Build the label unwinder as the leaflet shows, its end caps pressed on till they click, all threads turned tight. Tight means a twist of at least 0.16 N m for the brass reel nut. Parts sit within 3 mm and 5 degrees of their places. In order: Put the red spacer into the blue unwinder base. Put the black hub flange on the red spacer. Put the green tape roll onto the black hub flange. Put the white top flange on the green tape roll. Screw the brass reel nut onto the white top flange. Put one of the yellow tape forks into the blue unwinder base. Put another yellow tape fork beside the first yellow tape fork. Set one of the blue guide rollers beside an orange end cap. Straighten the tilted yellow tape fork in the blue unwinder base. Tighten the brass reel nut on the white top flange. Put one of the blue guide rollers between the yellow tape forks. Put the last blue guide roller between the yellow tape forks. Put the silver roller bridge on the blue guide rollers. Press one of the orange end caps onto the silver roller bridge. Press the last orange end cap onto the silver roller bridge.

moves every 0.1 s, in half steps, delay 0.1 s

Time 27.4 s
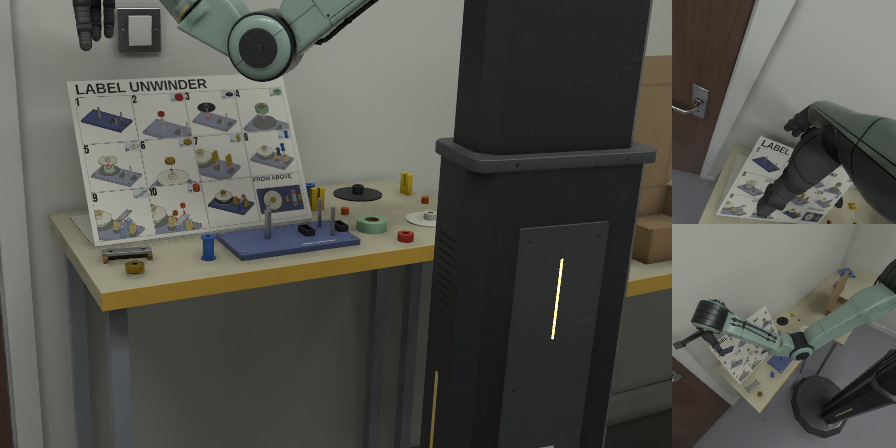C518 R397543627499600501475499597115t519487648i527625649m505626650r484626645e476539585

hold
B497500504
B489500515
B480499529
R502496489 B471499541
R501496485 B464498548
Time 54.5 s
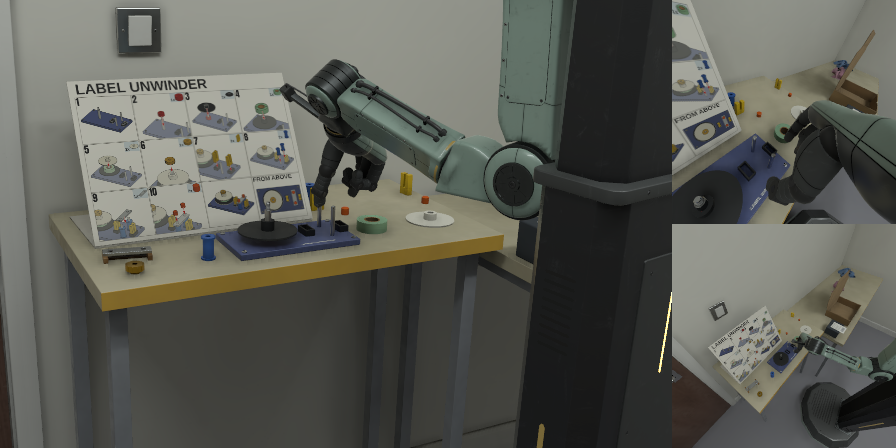C518 R507607627476595521566500575044t519513646i520600647m508552589r486549579e568573535

R570530564
R558538556
R543538543501500498500
R530532530
R514518515
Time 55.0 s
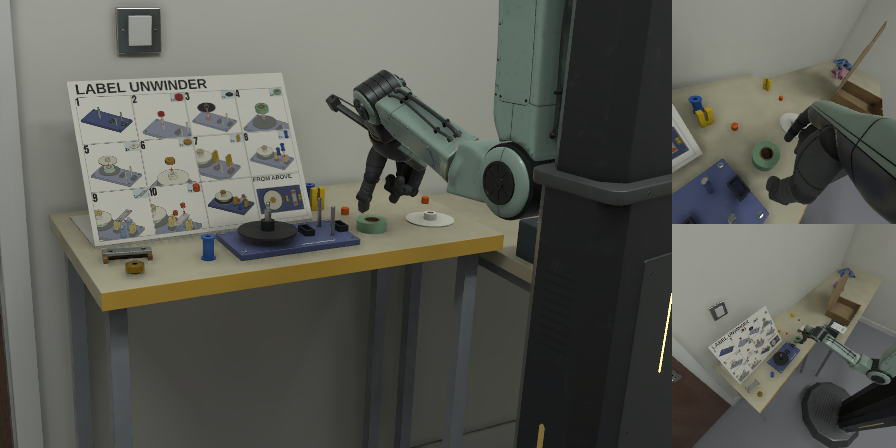C518 R525615642477596519566501575043t519513645i520600647m508552589r486549579e566573534

R503508505
hold
hold
hold
R494510508500502500500
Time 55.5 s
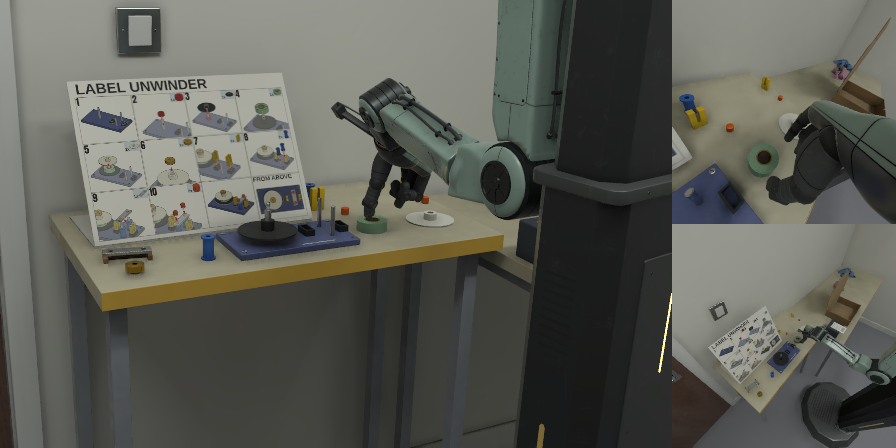C518 R527617644478596519567500575043t519513645i520600647m508552589r486549579e566573534

R487522513
R481530517
R481532517
R483526516
R488520511
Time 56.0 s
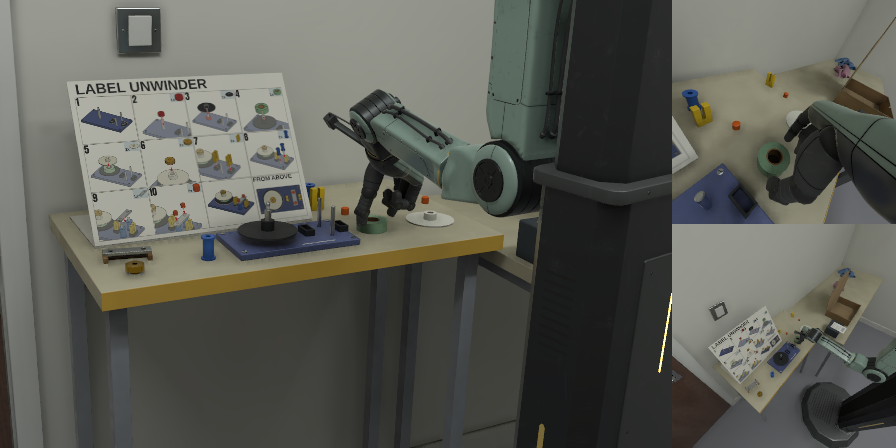C518 R523623648478596520567500574043t519513645i520600647m508552589r486549579e564574538

R493512506
hold
hold
hold
R502504500t501503495i500496494
R500506500t502506490i501495492
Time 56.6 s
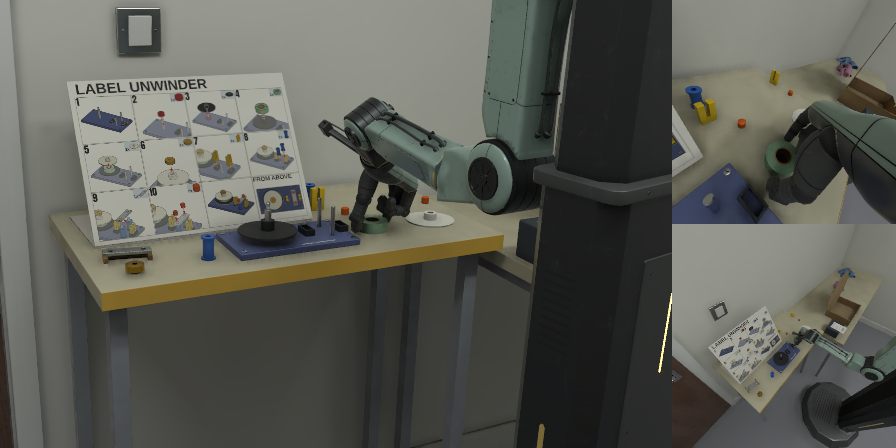C518 R522626649478596520567500574043t519513645i520600647m508552589r486549579e562574540

R500508500t502505491i501496492
R500506500t501504491i501496492
Rt501505492i501496492
Rt500504501i500496501m500500499
Rt499507503i500492503m500500496r500500496
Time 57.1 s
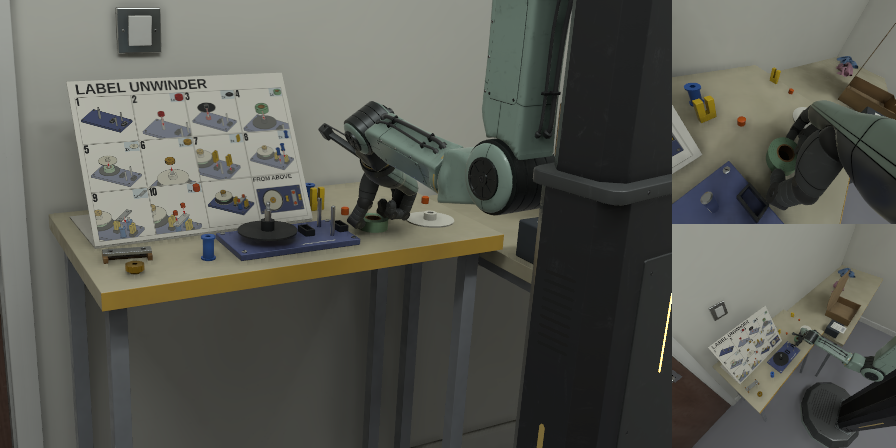C518 R522628649478596520567500574033t522520632i521593633m508552589r486549579e562574539

R500498500t500511502i501486501
R500486500t501512499m500500496
R496470499t502513496i502487496m500500496r500500497
R480452494t501513496m500500496r500500497
R462436488m500500496r500500497
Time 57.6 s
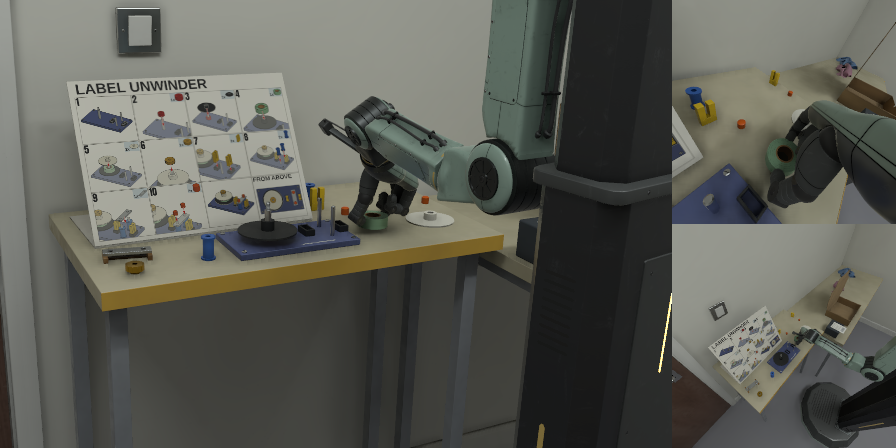C518 R522625649478596520567500574032t521521635i521592637m508552584r486549575e562574539

R444426478m500500496r500501497
R426426464
R410438451m500501497r500501497
R402456441
R398478434m500501498r500501498
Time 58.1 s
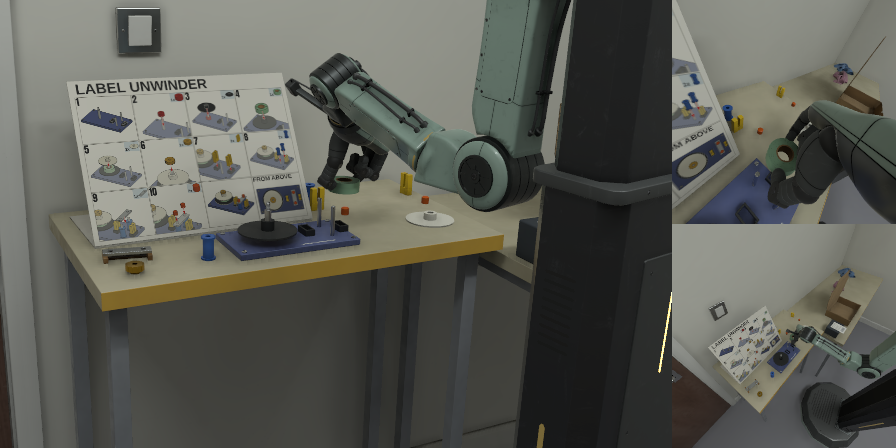C518 R505606641478595520568499574032t520521634i521592637m508553578r486550570e558574544

R398496434
R409508443
R423514452
R445514466
R464512478
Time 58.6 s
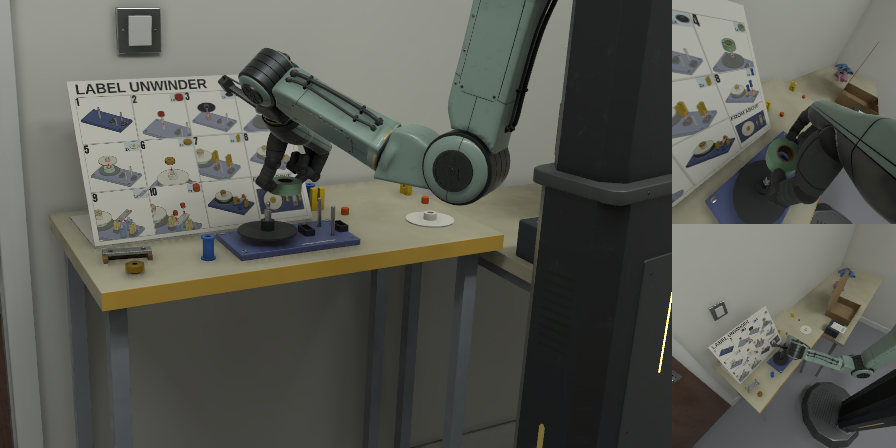C518 R480605625479596521568499574032t520521634i521592637m508554576r486551568e548572548

R483506490
R495502497
hold
hold
hold
R500502498500500498500
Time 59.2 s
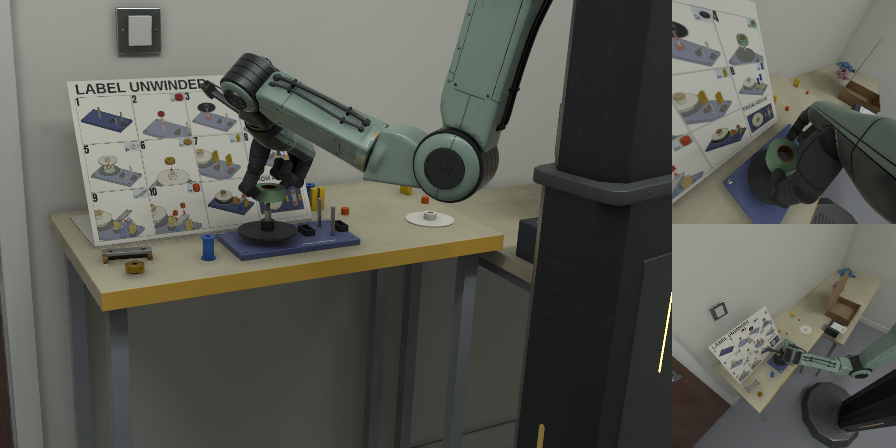C518 R475607622478596520567500574032t520521634i521592637m508554576r486551568e545572549

R500506498501500498500
R500510498501500498500
R500514498
R500518500
R500524500
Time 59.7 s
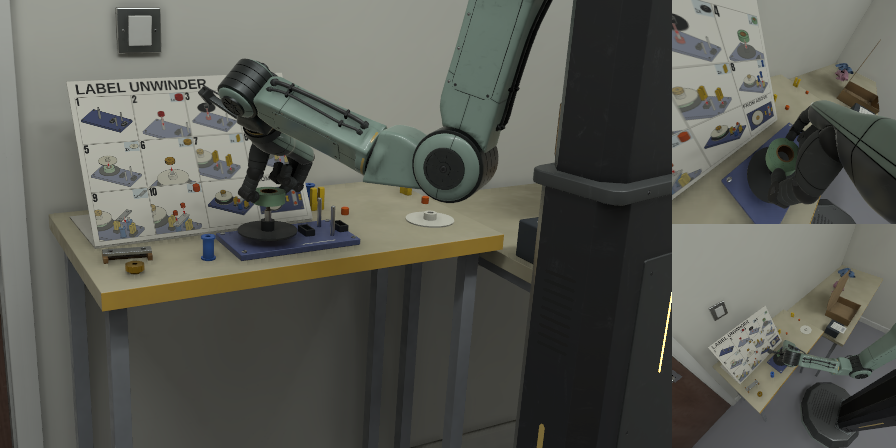C518 R475609622480596520567498574032t520521634i521592637m508554576r486551568e545572549

R500530500
R500534500
R500532500
R500526500
R500524500
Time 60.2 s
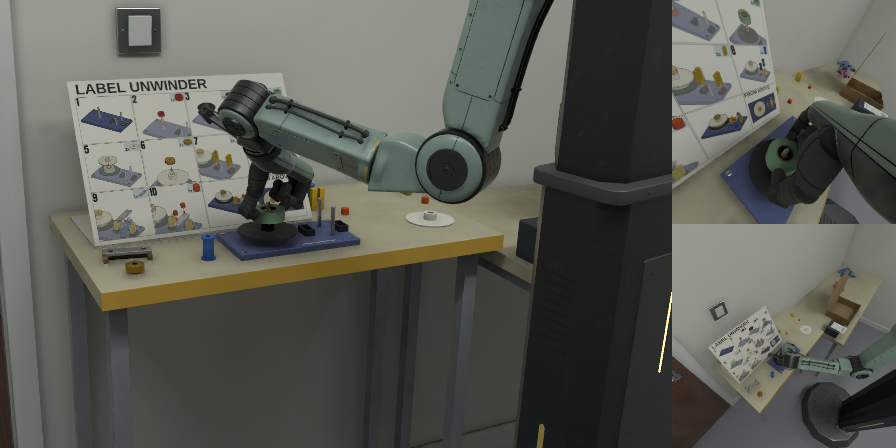C518 R475617622480596520567498574032t520521634i521592637m508554576r486551568e546572548

R502528500t502511499r500501499
R500528500
Rt500512498
hold
hold
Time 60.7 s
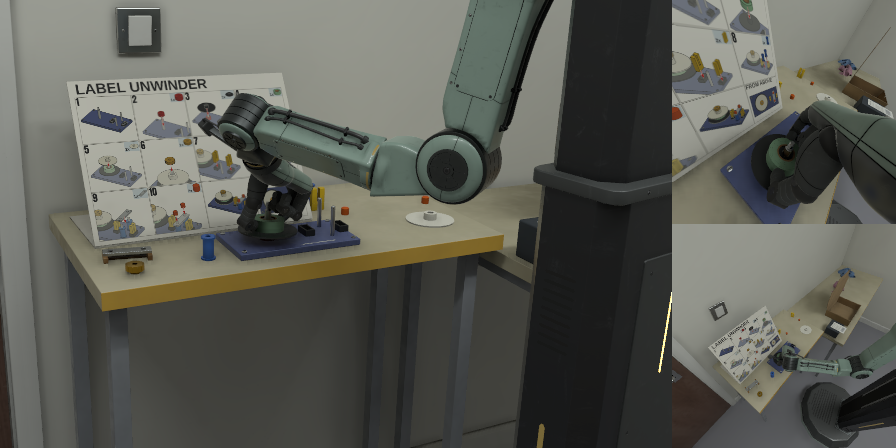C518 R474621622480596520567498574032t521521634i521592636m508554576r486552567e546572548

hold
R500500500
Rt501510498i501490498
Rt500504499i500496499
Rt500500501i500500501
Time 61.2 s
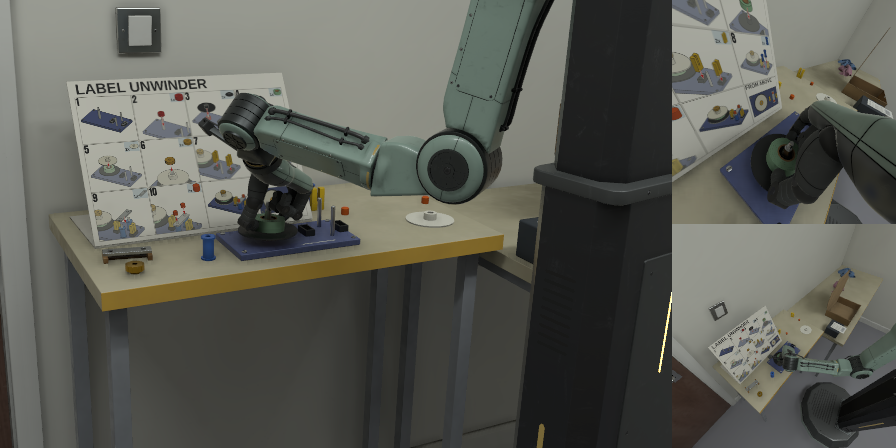C518 R474621622480596520567498574032t520521634i521592636m508554576r486552567e546572548

Rt500499502i500500502
Ri500500503
Rt499500502i499500503
Rt498498506i499502505
Rt499497508i500502507
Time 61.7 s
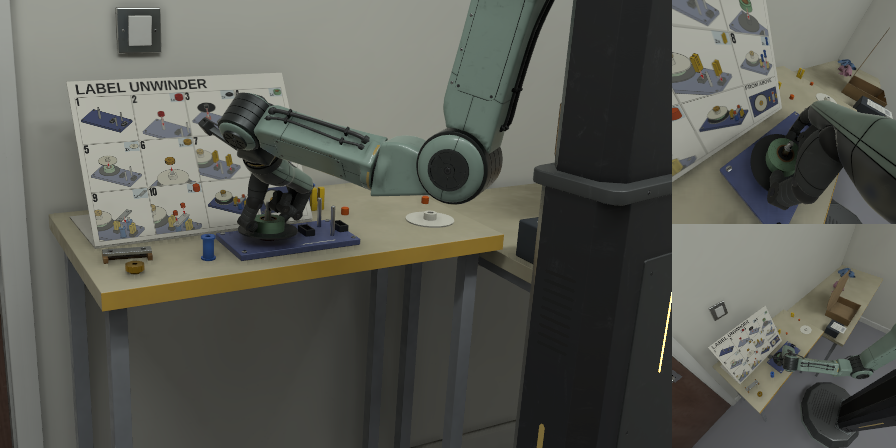C518 R475621622480596520567498574036t520519636i520594640m508554576r486552567e546572548

Ri500503505
Rt499498503
R500506500t498498501i500503501
R500496500t497498500
R502482500t498497499
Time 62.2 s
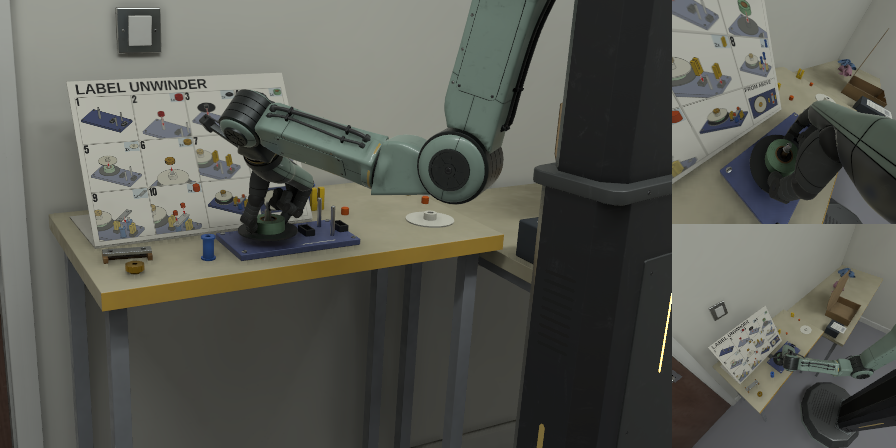C518 R475620622479596520567499574036t520519643i520596646m508554576r486552567e546572548

R516464500t499497500i499500499m500500501r500500501
R537452500t501497501i500500499m500499506r500498505
R563450504m500500507r500499506
R585454511500504500500t502499500i500501499m500500507r500499506
R598466524500508500500t500499500m500500507r500499506
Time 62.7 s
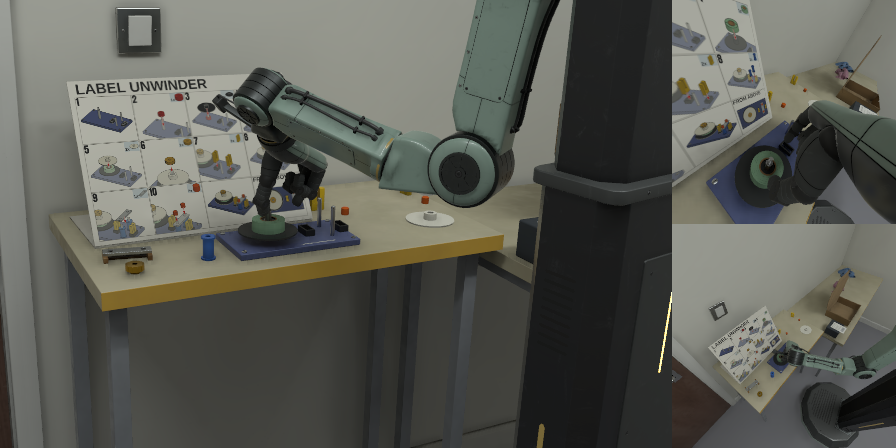C518 R482610622480596520567499574042t518514644i520597646m508553581r486550572e552573546

R603478537500510500500t501500500m500499506r500498505
R603492552500514500500r500499504
R599506561502516500500
R593518564501518498500
R591524565501520498500
